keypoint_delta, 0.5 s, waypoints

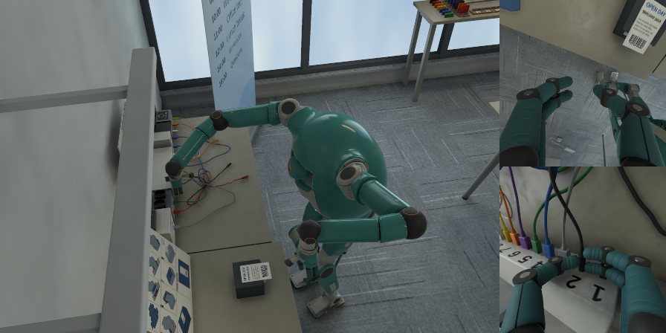R -423 1529 1502, -13 89 44, 21 45 -87, 5, tips 0 -13 130, 12 9 130, -12 10 131. L 125 1326 865, -3 100 4, -43 -5 90, 30, tips 0 24 145, 12 -23 146, -12 -23 146. Base. Camera 2312, -3 69 73, 100 5 0

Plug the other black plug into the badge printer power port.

R508487499499495512504507489t500494499i500509500m500508499 L500500500502500496498500504t500500500i500500500m500499500 B500500500
